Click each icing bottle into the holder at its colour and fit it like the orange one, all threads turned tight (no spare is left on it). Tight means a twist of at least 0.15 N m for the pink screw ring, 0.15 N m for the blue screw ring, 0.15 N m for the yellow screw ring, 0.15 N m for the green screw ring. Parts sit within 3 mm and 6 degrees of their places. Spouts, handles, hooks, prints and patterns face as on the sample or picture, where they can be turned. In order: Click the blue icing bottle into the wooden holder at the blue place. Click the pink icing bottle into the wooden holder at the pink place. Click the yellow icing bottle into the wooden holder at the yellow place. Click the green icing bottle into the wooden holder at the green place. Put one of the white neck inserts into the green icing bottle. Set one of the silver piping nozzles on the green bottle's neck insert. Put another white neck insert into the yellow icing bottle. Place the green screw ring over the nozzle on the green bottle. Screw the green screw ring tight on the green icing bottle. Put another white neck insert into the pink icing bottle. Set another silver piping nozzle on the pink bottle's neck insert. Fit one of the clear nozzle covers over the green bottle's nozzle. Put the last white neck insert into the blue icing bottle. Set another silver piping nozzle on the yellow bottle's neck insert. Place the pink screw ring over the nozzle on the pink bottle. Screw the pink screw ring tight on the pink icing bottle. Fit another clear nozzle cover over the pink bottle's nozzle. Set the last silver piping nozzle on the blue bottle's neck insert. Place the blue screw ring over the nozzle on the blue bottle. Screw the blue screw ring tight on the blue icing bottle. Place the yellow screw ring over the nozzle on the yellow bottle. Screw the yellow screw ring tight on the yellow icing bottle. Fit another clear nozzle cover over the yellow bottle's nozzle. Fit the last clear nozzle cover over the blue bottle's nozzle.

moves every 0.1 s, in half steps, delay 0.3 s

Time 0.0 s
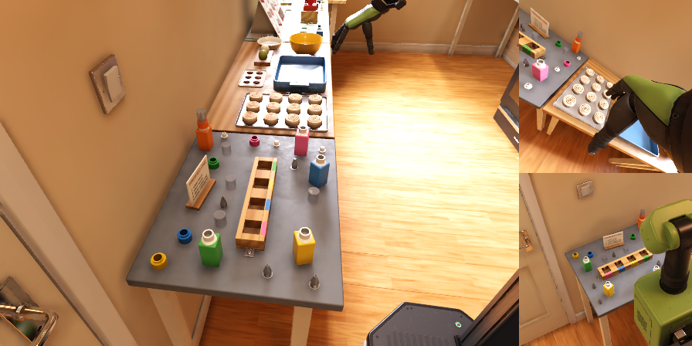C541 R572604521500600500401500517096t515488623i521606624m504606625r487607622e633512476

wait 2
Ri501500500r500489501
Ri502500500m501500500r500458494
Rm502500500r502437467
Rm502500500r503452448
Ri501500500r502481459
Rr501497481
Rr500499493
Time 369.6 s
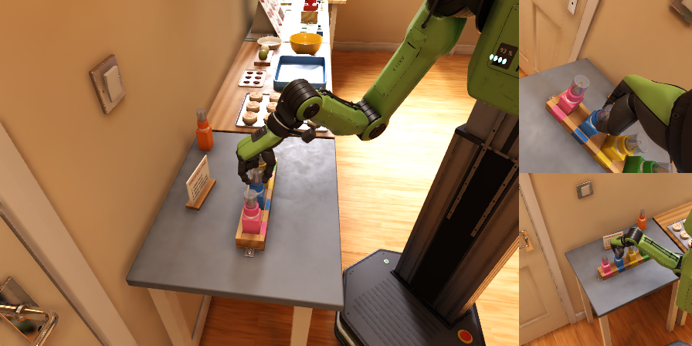C541 R491634399499600500401499487015t516525624i515563625m507546561r490543555e567621442

hold
hold
hold
hold
hold
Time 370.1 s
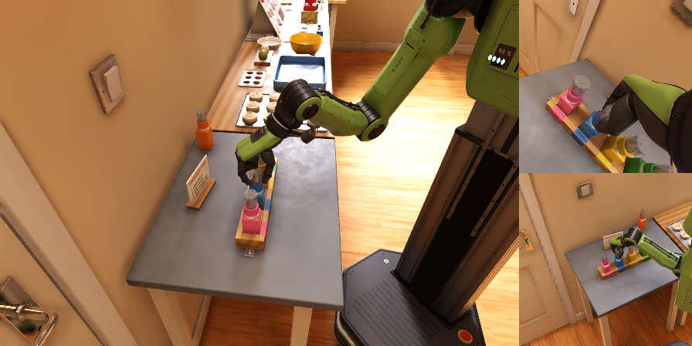C541 R491634398499600500401499486015t516524624i515562625m507545562r490543555e567622442

R497502501500500500500t501517496i503485495
R498502499501502498500t500507499i501494498
Rt500499500i500501500
R498500499t500498500i499502500
R498492499t500497500i499503500
R498480499t500497500i500503500
R500458500500502500500t500491500i500513500m500499504r500499504
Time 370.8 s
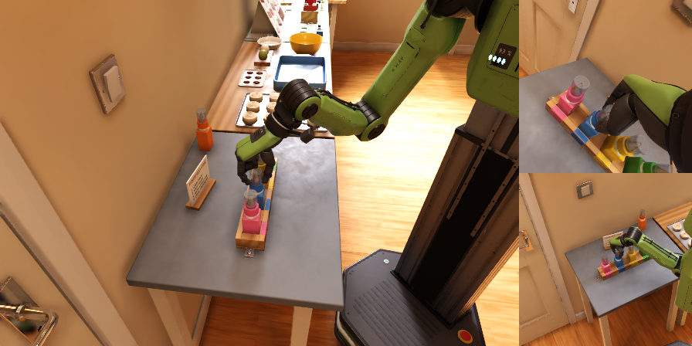C541 R491634398500600500401500487017t516522624i515563625m507545562r490543555e566621441

R502440501499504502500t499486500i500518500m500499506r500499505
R512426503497500510500t499490500i500515500m500500506r500499505
R523420507497494521500t499497500m499500506r500499505
R531426510497490525500m499500506r500499505
R529440509497490525500r500499504
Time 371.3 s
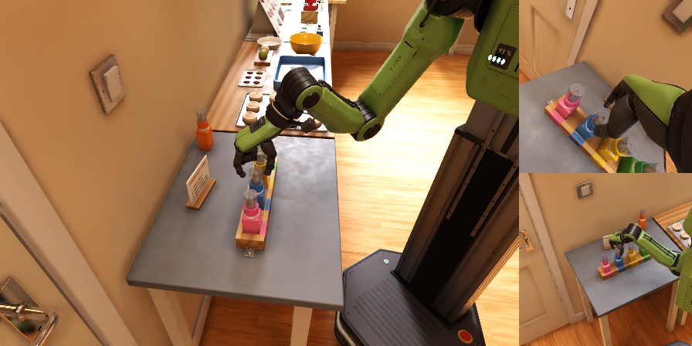C541 R491624398498600499401498489037t515510625i515580625m507544567r490542559e561619440

R522458506498494519500m500500502
R512474503499496511500
R504488500500498504500
hold
hold
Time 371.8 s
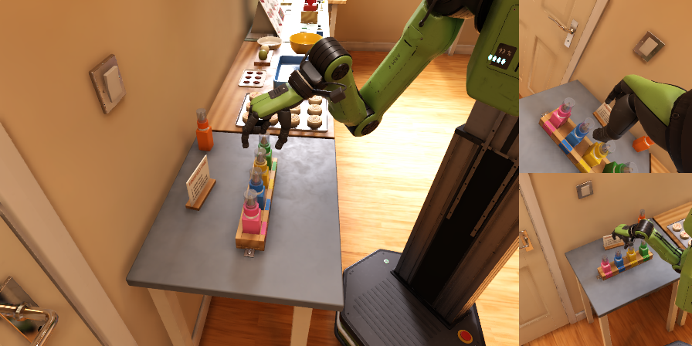C541 R497608400479598496404479482040t515509624i515584625m506544574r490540565e563620445

hold
hold
hold
hold
hold
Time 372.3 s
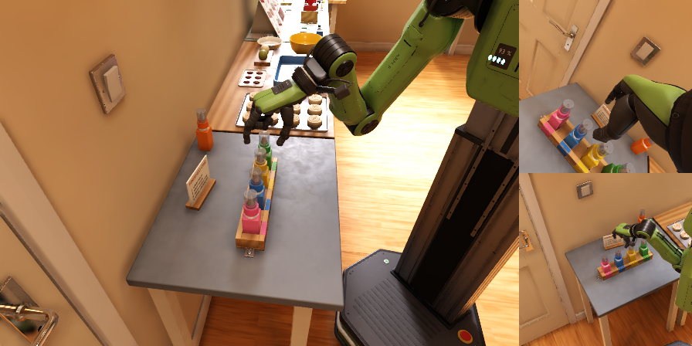C541 R497606401477597496404477481040t515509624i515584625m506544574r490540566e563619445

hold
hold
hold
hold
hold
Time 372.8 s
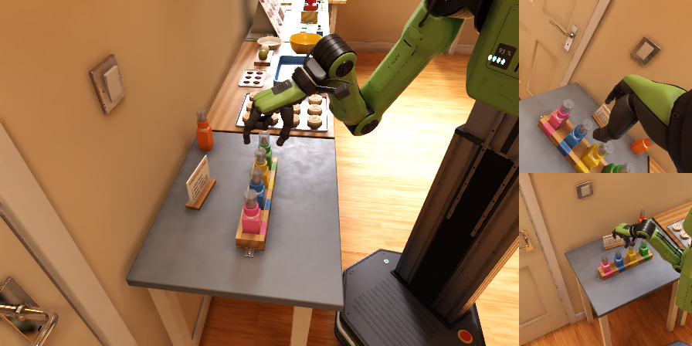C541 R497606400477597496404477481040t515509624i515584625m506544574r490540566e563619445

done
